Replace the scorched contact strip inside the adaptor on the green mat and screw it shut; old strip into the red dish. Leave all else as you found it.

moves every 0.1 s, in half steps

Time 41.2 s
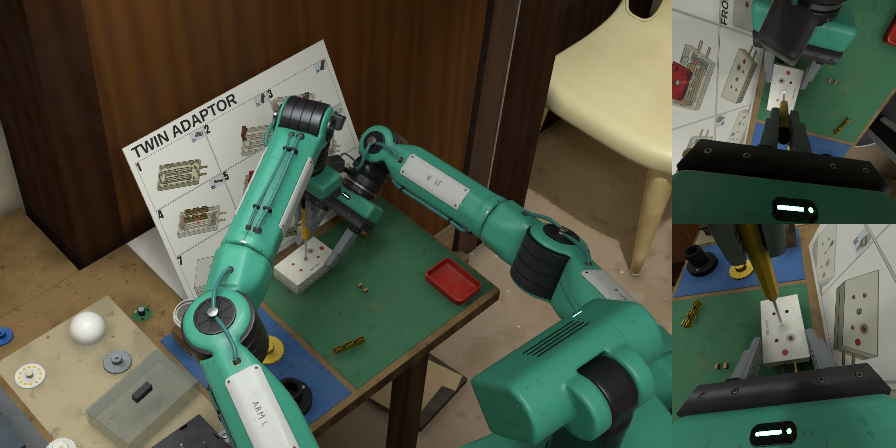C548 R500868562446562443428500569057e591824522 L497843558500600500575500434013e473801469

Re485496497 L502500494e503496502
L500500497
L498502499498500499500
hold
hold
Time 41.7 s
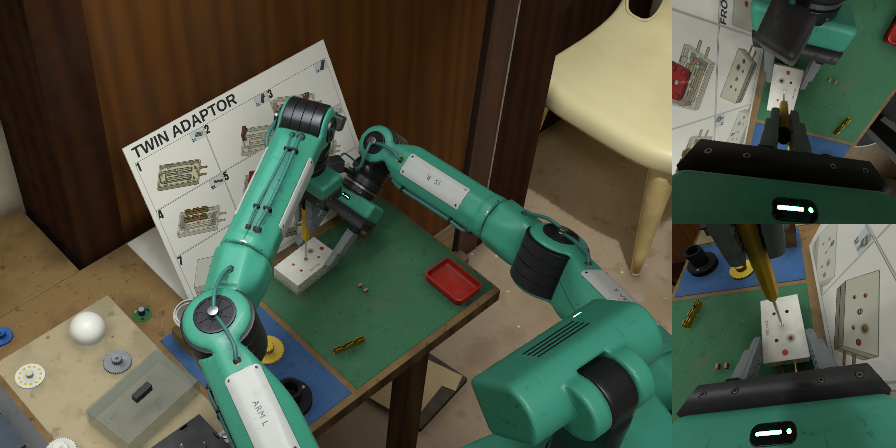C548 R500868562446562443427500569057e591824523 L497843558500600500575500433013e473800469

L500502497500454500500
L500502497500408500500
L500502497500390500500
L500502497501388498500e503504502
L500502497501386498500
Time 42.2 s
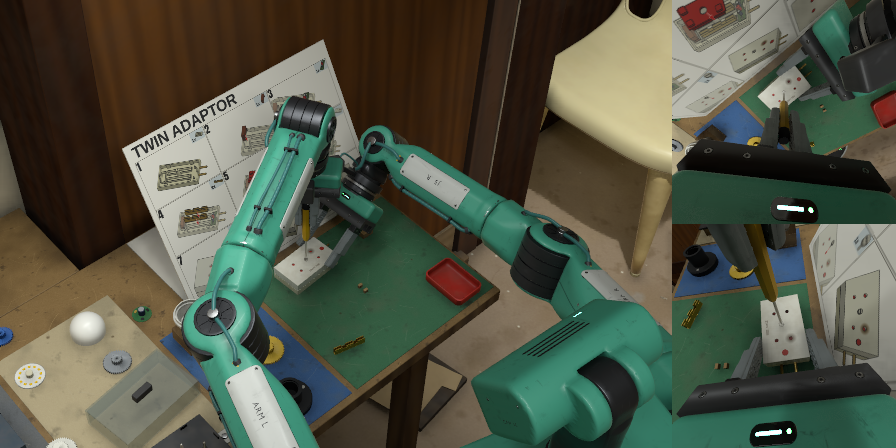C548 R500868562446562443427500569057e591824522 L496843558500600500600500502013e473802469

L500502497500386500500
L500502497500388500500
L500502497500388500500e508506503
L498502496500388500500
L498502496500386500500
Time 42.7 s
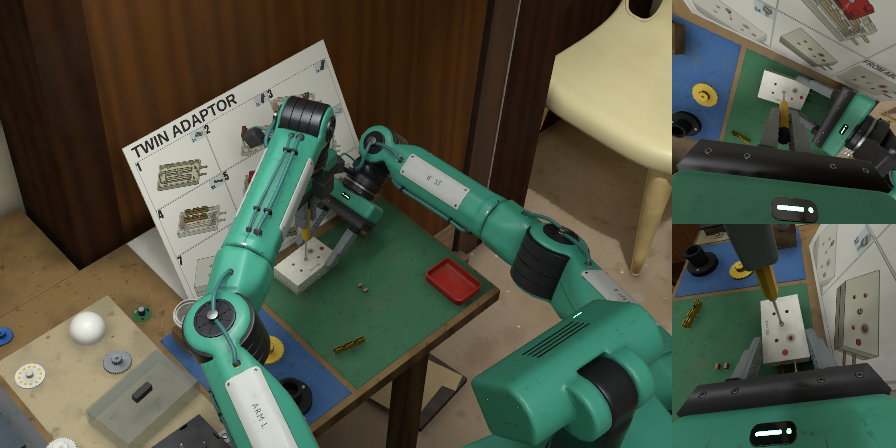C548 R500868562446562443427500569057e591824523 L496843558500600500548500588013e473803469

L501502496502386501500e503506500
L501502496502388501500
L501502496500388500500
L500502497500388500500
L501502496500388500500e506504502
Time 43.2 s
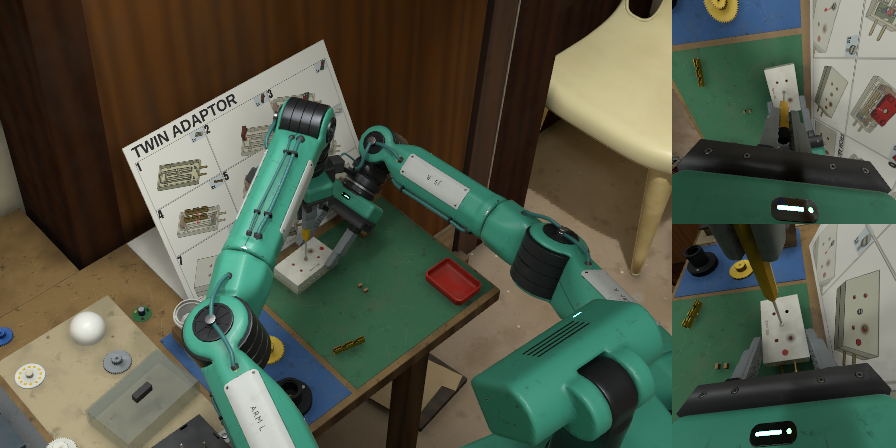C548 R500868562446562443427500569057e591824522 L496843558500600500457500591013e473805469

L501500496500396500500
L501496496500448500500
L500490497500510500500
L500490497500560500500
L500492497500592500500
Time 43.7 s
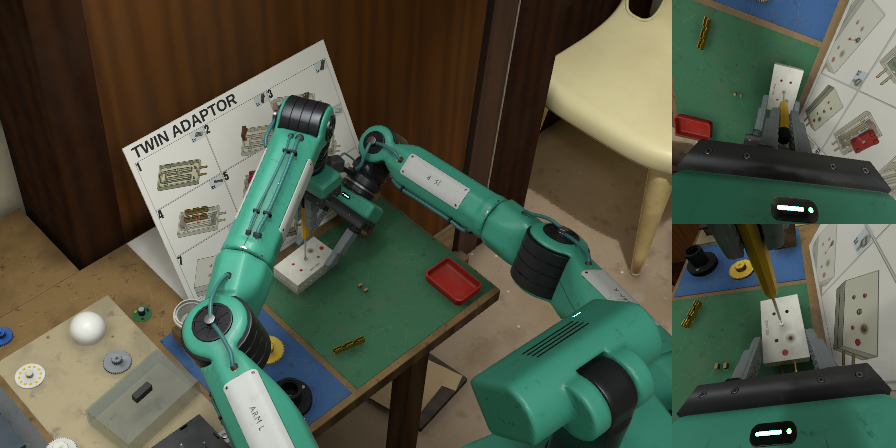C548 R500868562446562443427500569057e592824523 L496842558500600500424500565013e473804469

L500496497500604500500
L500498497500606500500e505488504
L501498498500606500500
L501496498500606500500
L501498498500606500500
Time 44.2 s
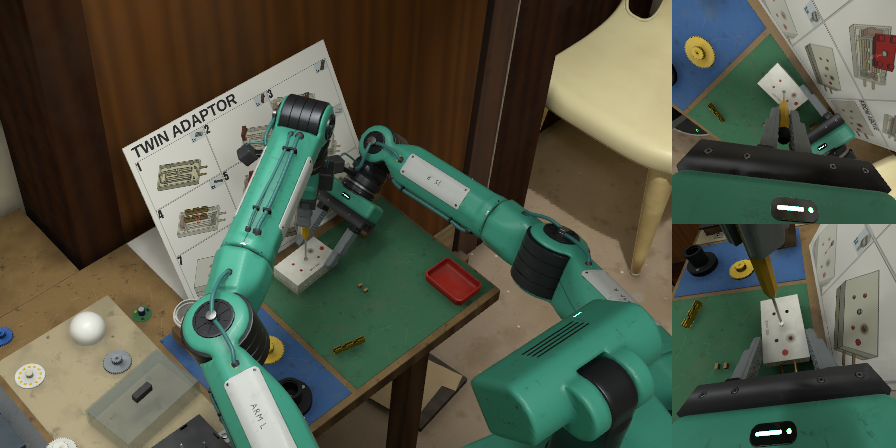C548 R500868562446562443427500569057e592824523 L496842558500600500511500599013e473802469

L500498497500608500500
L501498496500608500500e505494504
L502498497502606501500
L501498498502606501500
L501498498499606502500
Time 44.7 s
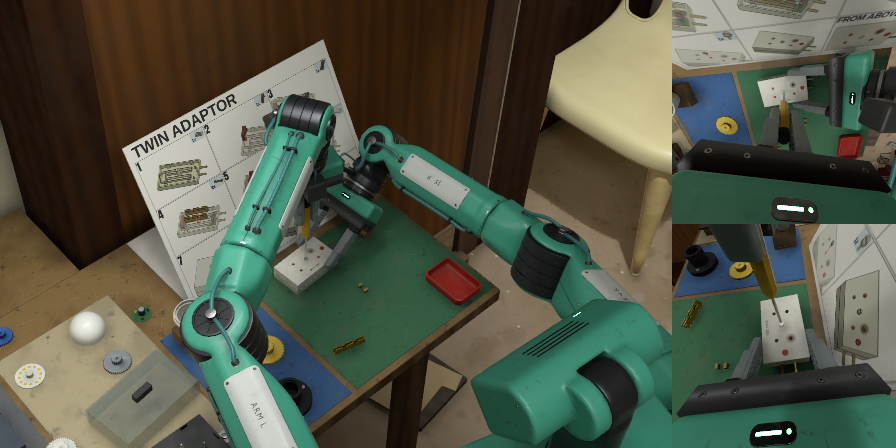C548 R500868562446562443427500569057e592824523 L496842558500600500594500535013e473802469

Re486496495 L501498498499606502500e509492504
L502498497500606500500
L501496496500608500500
L501498496500600500500
L501500496502562501500
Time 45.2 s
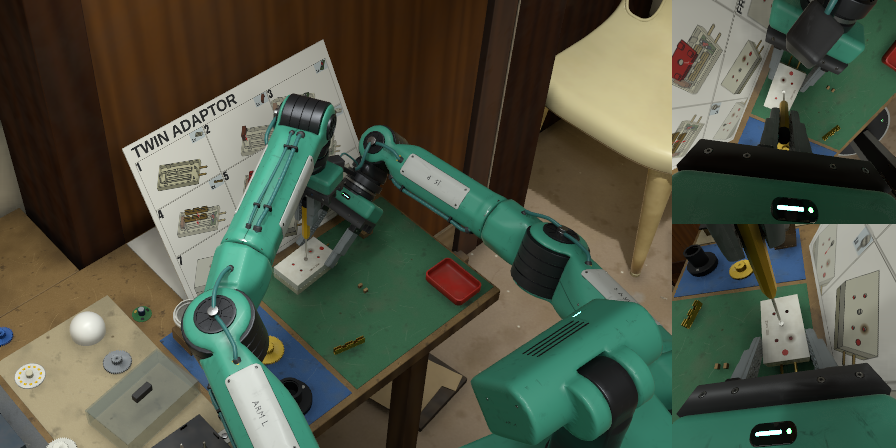C548 R500868562446562443427500569057e592824523 L497842558500600500585500448013e473801469

L501504496
L498504499500504500500
L497500500
L502498497
L505498494
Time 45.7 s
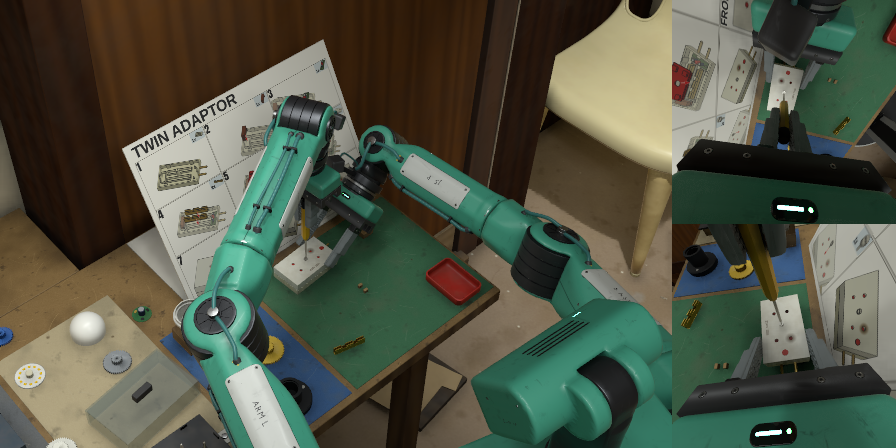C548 R500868562446562443428500569057e592824523 L497843558500600500574500433013e473801469

L502500494
L500502497
hold
hold
L500500497500454500500e506498505
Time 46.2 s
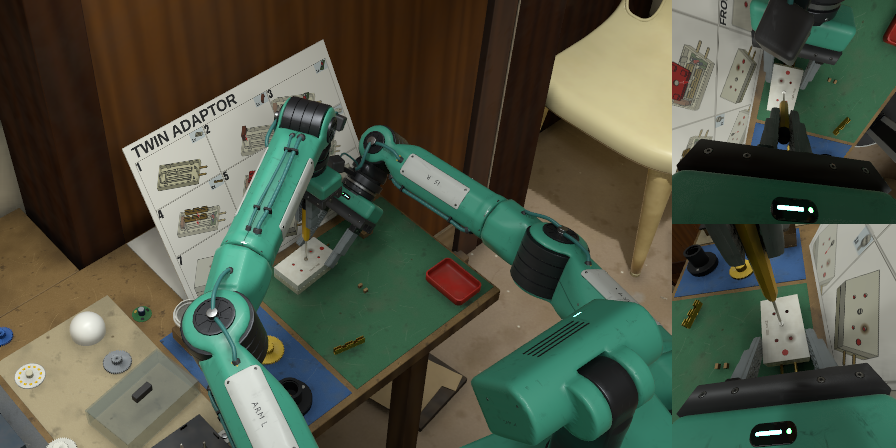C548 R500868562446562443427500569057e591824523 L497843558500600500574500433013e473801469

L500500497500406500500
L500500497500388500500
L500502497500388500500e508504503
L500500497501390498500
L500500497501388498500
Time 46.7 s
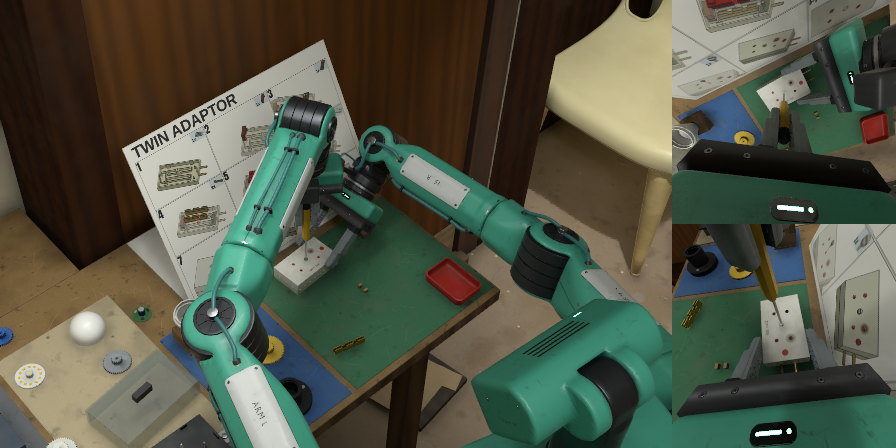C548 R500868562446562443428500569057e591824523 L496843558500600500597500523013e473802469

L500502497500388500500
L500502497500388500500e508502503
L498502496501388498500
L498502496501388498500
L500500497500388500500
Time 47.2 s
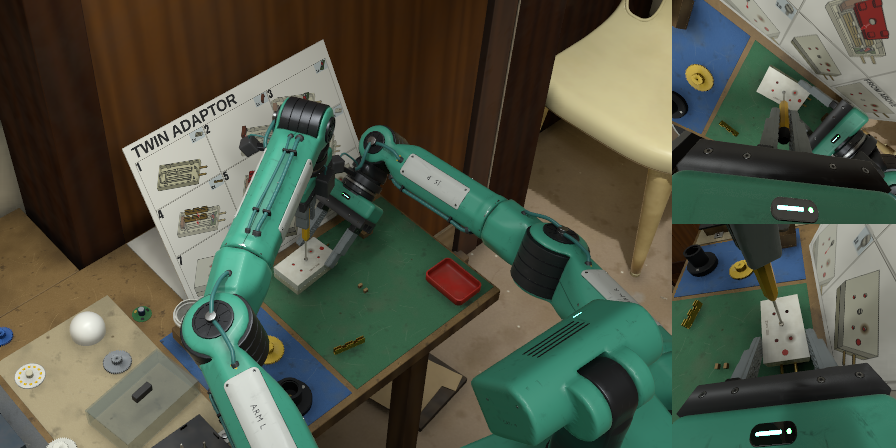C548 R500868562446562443428500569057e591824523 L496843558500600500538500592013e473803469

L501500496500388500500e508508503
L501502496500388500500
L501502496500388500500
L501502496500388500500e506504502
L501500496500400500500
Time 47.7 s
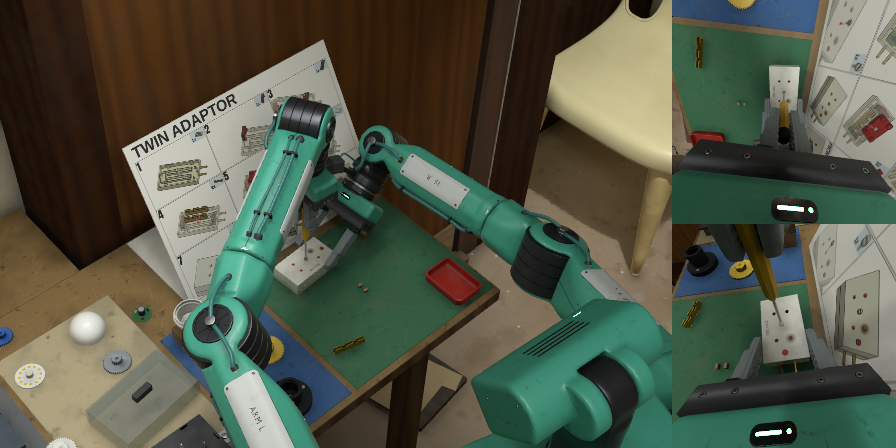C548 R500868562446562443427500569057e591824523 L496843558500600500431500572013e473805469

L501496496500450500500
L501490496500510500500
L500490497500562500500
L500492497500592500500
L501496498499604502500
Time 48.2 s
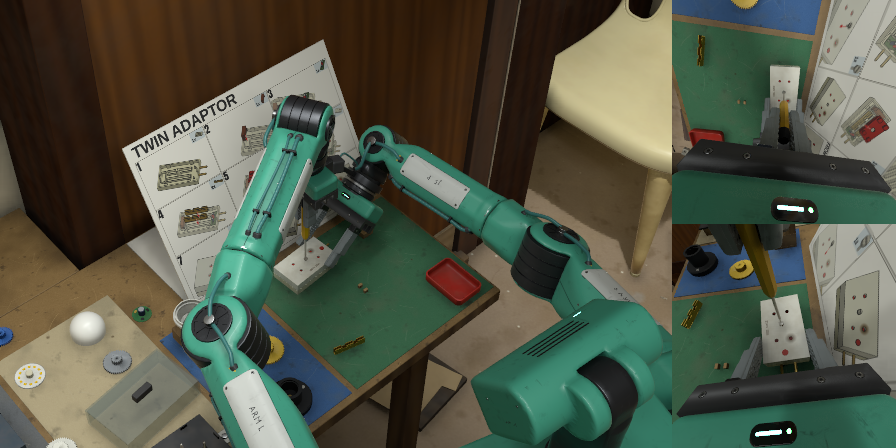C548 R500868562446562443427500569057e592824523 L496842558500600500437500578013e473804469

L501498498499606502500e509488504
L501498498500606500500
L500496497500606500500
L500496497500606500500
L501498498500606500500e506492502
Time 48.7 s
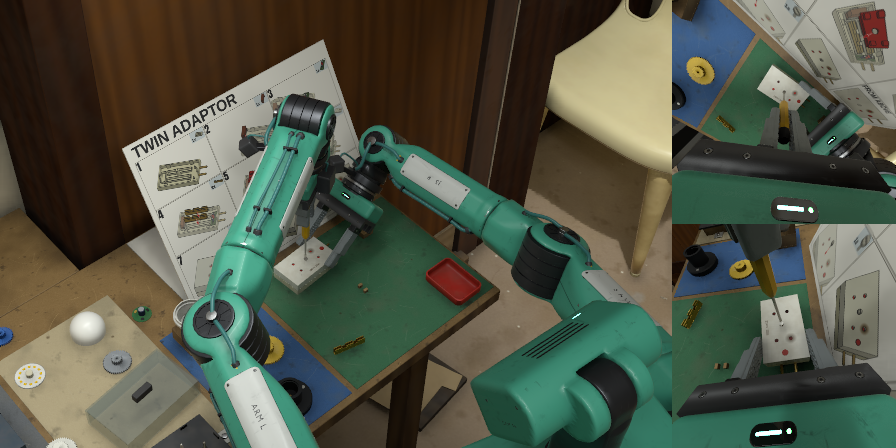C548 R500868562446562443427500569057e592824523 L496842558500600500540500592013e473803469

L501498498500608500500
L501498498500608500500
L500500497500606500500
Re486498495 L502498497500606500500e506494502
L502496497500606500500
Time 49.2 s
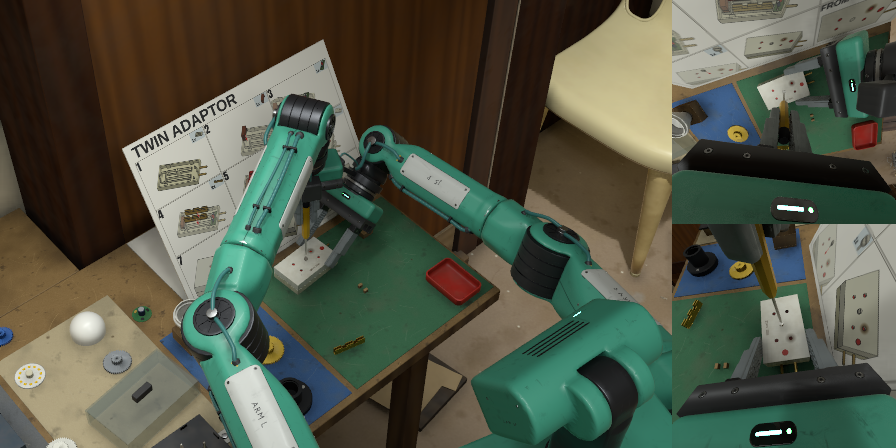C548 R500868562446562443427500569057e591824523 L496842558500600500599500515013e473801469

L502496497502606501500
L501498496500606503500
Re486498495 L501498496499600502500e508494503
L502500497500564500500
L502504497
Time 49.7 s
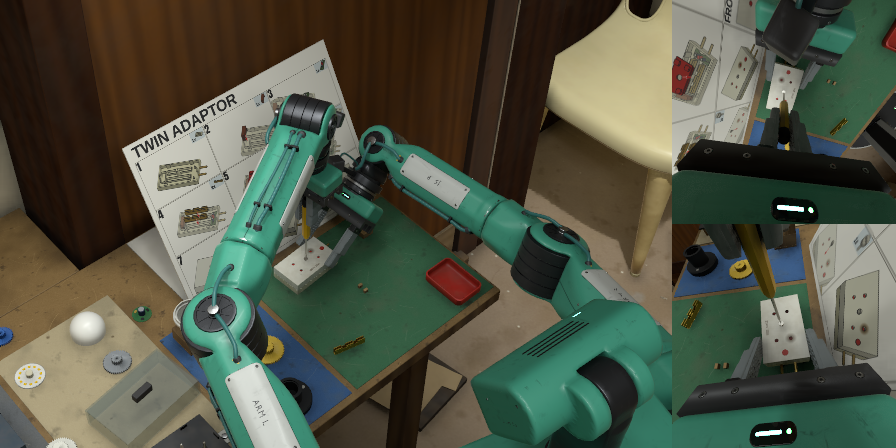C548 R500868562446562443427500569057e592824523 L497842558500600500577500436013e473800469

L498504499
L496500499500500500500
L500500497
L505500494
L504500495
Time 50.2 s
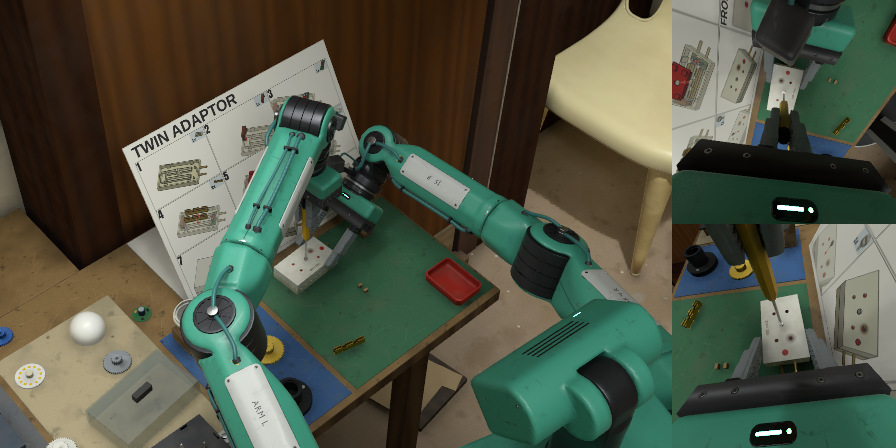C548 R500868562446562443427500569057e592824523 L497843558500600500575500433013e472801469

L500500497
hold
hold
L500500497500454500500
L500500497500408500500
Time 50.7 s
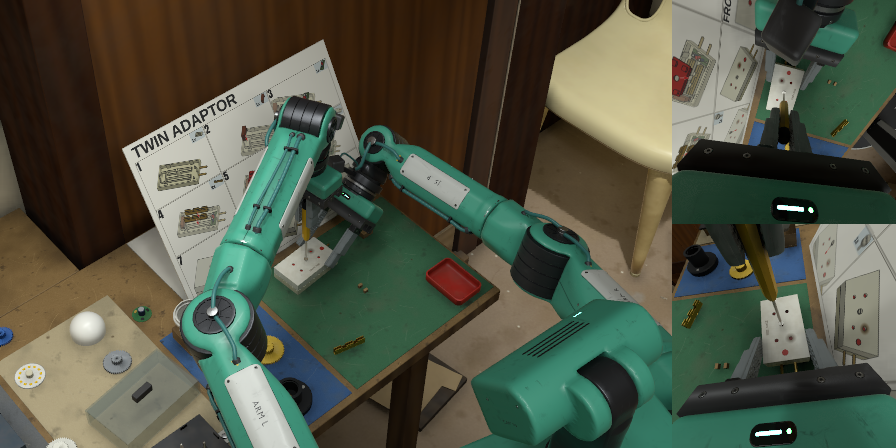C548 R500868562446562443427500569057e591824523 L497843558500600500583500444013e473801469

L500500497500390500500e509506504
L500500497500388500500
L500500497501386498500e505502504
L500500497501388498500
L498500496500388500500
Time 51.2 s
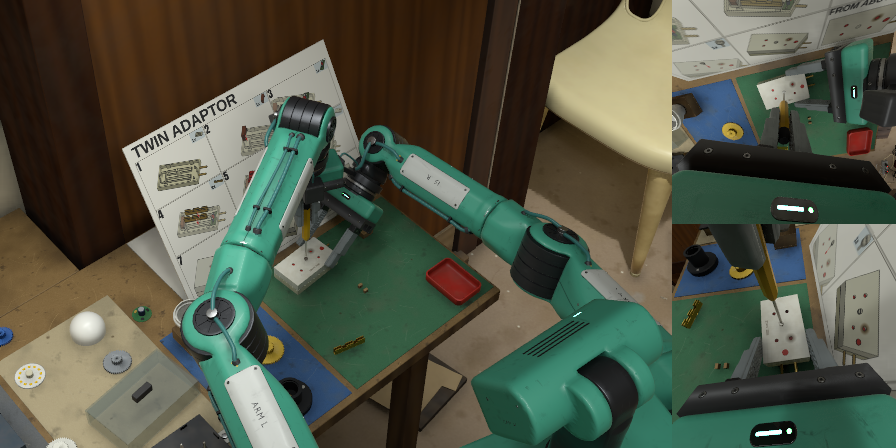C548 R500868562446562443427500569057e591824523 L496843558500600500590500543013e473802469

L500502497500388500500
L498502496500388500500e506506502
L498500496500388500500
L500500497500388500500
L501502496500388500500
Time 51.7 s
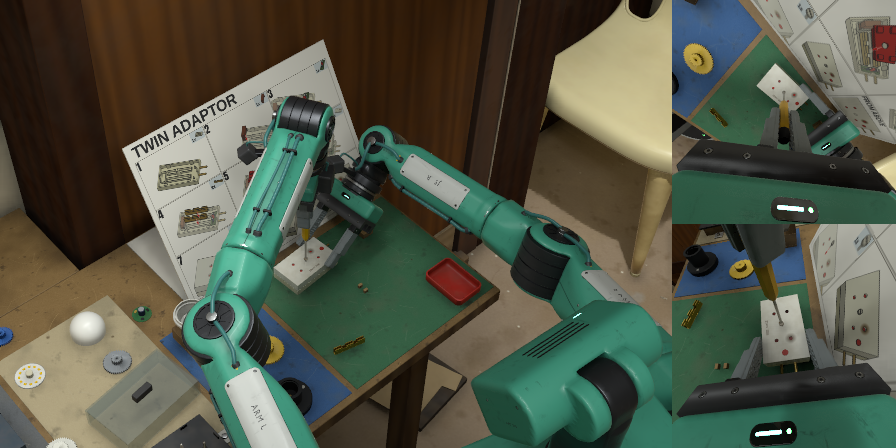C548 R500868562446562443427500569057e591824523 L496843558500600500508500600013e473804469

L501502496502388501500e503506500
L501502496500390500500
L501502496500388500500
L501500496500398500500
L501496496500450500500
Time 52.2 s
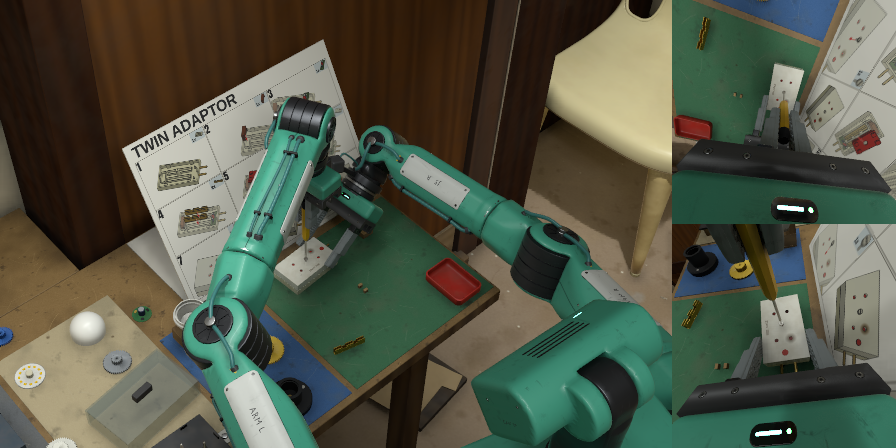C548 R500868562446562443427500569057e591824523 L496843558500600500419500559013e473806469

L500490497500512500500
L500490497500562500500e505482504
L502492497500592500500
L500496497500604500500
L500498497500606500500
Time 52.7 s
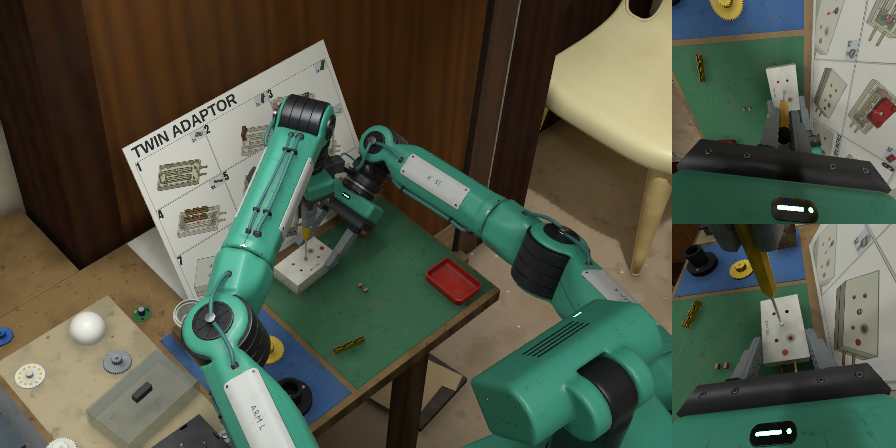C548 R500868562446562443427500569057e592824523 L496842558500600500462500593013e473804469

L501498498500606500500
L501496498502606501500e505490504
L501496498502606501500
L500498497500606500500
L501500498499608502500
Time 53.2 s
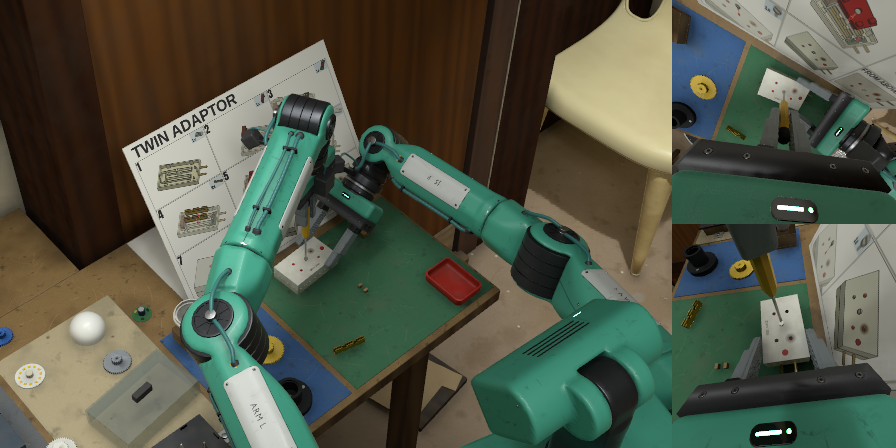C548 R500868562446562443427500569057e592824523 L496841558500600500557500582013e473802469

L501498498499608502500e508492506
L502496497500606500500
L501496496500606500500
L500498497500606500500
Re488498496 L501498498500606500500e508494503
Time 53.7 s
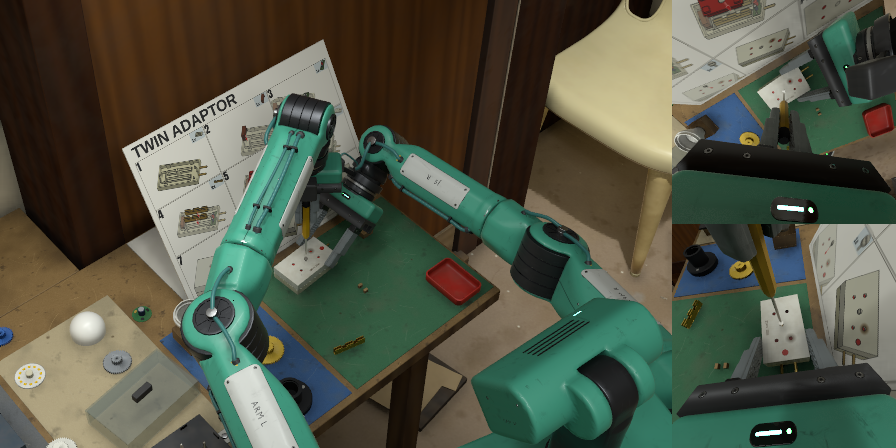C548 R500868562446562443427500569057e591824522 L496841558500600500600500505013e473801469

L502498497500606500500
L501498496500600503500
L501500496502564501500
L501504496500522500500
L498502499
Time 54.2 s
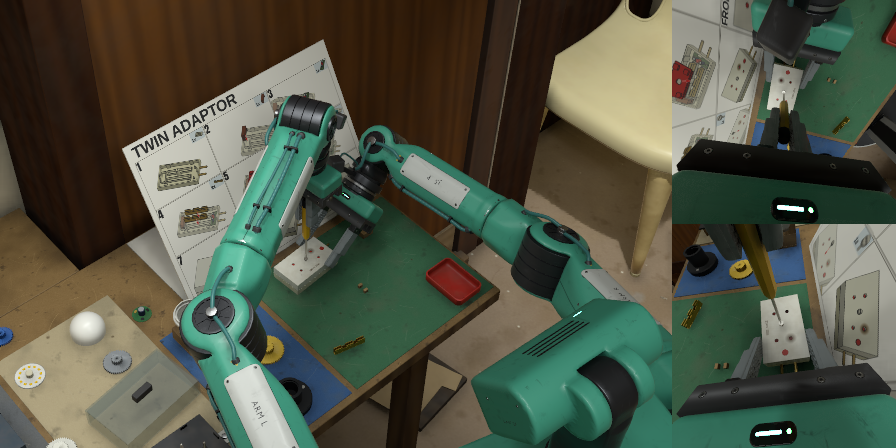C548 R500868562446562443427500569057e592824523 L497842558500600500575500433013e472801469

L497500500500500500500
L502500497
L505500494
L502502494
L500502497
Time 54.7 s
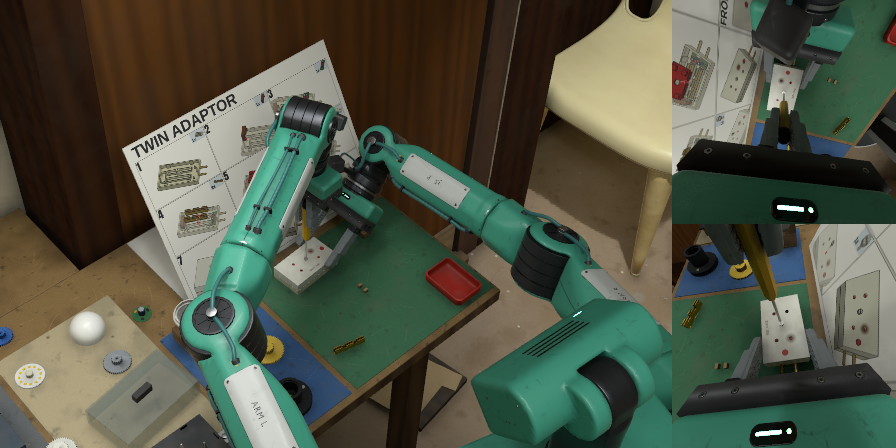C548 R500868562446562443427500569057e591824523 L497843558500600500575501433013e472801469

hold
hold
L500502497500454500500e506500505
L500502497500408500500
L500502497500390500500
